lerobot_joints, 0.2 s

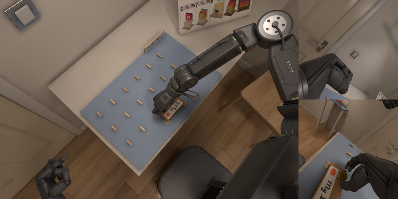R joints 106 38 -127 112 106 -25 -20, 446 -56 54, 0 -1 -100, 18 98 -1, 33, tips 12 16 104, 20 62 105, 6 62 105, -8 33 55, -18 32 49. L joints 9 58 17 115 104 -41 61, 504 291 340, 25 -97 1, -97 -25 1, 0, tips 18 -37 67, 15 -40 105, 5 -37 63, -8 -34 56, -19 -32 50. Torso joints 700. Camera 342 179 868, 20 -26 -94, -74 -67 3
{"right_j1.pos": 106.2, "right_j2.pos": 38.0, "right_j3.pos": -126.9, "right_j4.pos": 112.1, "right_j5.pos": 105.8, "right_j6.pos": -25.3, "right_j7.pos": -20.5, "right_grip.pos": 41, "right_thumb_x.pos": 12.1, "right_thumb_y.pos": 16.1, "right_thumb_z.pos": 104.2, "right_index_x.pos": 20.5, "right_index_y.pos": 61.6, "right_index_z.pos": 105.3, "right_middle_x.pos": 5.7, "right_middle_y.pos": 62.2, "right_middle_z.pos": 105.4, "right_ring_x.pos": -8.2, "right_ring_y.pos": 33.4, "right_ring_z.pos": 54.6, "right_little_x.pos": -18.2, "right_little_y.pos": 32.4, "right_little_z.pos": 49.3, "left_j1.pos": 8.7, "left_j2.pos": 58.1, "left_j3.pos": 16.8, "left_j4.pos": 115.2, "left_j5.pos": 104.2, "left_j6.pos": -40.8, "left_j7.pos": 61.4, "left_grip.pos": 0, "left_thumb_x.pos": 18.1, "left_thumb_y.pos": -36.9, "left_thumb_z.pos": 67.4, "left_index_x.pos": 14.9, "left_index_y.pos": -39.8, "left_index_z.pos": 104.5, "left_middle_x.pos": 4.8, "left_middle_y.pos": -36.9, "left_middle_z.pos": 62.9, "left_ring_x.pos": -8.2, "left_ring_y.pos": -33.7, "left_ring_z.pos": 55.6, "left_little_x.pos": -19.1, "left_little_y.pos": -32.4, "left_little_z.pos": 50.0, "t1.pos": 699.8}

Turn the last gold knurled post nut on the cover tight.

{"right_j1.pos": 94.3, "right_j2.pos": 38.6, "right_j3.pos": -111.5, "right_j4.pos": 102.0, "right_j5.pos": 122.7, "right_j6.pos": -47.0, "right_j7.pos": -59.9, "right_grip.pos": 42, "right_thumb_x.pos": 12.2, "right_thumb_y.pos": 15.5, "right_thumb_z.pos": 104.1, "right_index_x.pos": 20.5, "right_index_y.pos": 61.6, "right_index_z.pos": 105.3, "right_middle_x.pos": 5.7, "right_middle_y.pos": 62.3, "right_middle_z.pos": 105.4, "right_ring_x.pos": -8.2, "right_ring_y.pos": 33.3, "right_ring_z.pos": 54.5, "right_little_x.pos": -18.1, "right_little_y.pos": 32.4, "right_little_z.pos": 49.5, "left_j1.pos": 8.7, "left_j2.pos": 58.1, "left_j3.pos": 16.9, "left_j4.pos": 115.1, "left_j5.pos": 104.4, "left_j6.pos": -40.8, "left_j7.pos": 61.3, "left_grip.pos": 0, "left_thumb_x.pos": 18.1, "left_thumb_y.pos": -37.0, "left_thumb_z.pos": 67.4, "left_index_x.pos": 14.5, "left_index_y.pos": -39.5, "left_index_z.pos": 104.5, "left_middle_x.pos": 5.0, "left_middle_y.pos": -36.7, "left_middle_z.pos": 63.3, "left_ring_x.pos": -8.0, "left_ring_y.pos": -33.3, "left_ring_z.pos": 56.3, "left_little_x.pos": -18.8, "left_little_y.pos": -32.3, "left_little_z.pos": 50.7, "t1.pos": 699.4}
